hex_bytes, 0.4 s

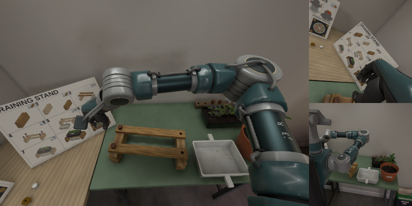R -197 352 263, -7 100 3, -91 -7 41, 30, tips 15 24 124, 21 69 125, 3 69 126, -13 69 122, -28 72 110. Base. Head -3 43. Camera 605, 0 68 73, 100 0 0

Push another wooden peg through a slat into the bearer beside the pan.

7FC7F07FA800800800AF58008008008008008008008008008008008008008008007884B38CE800800
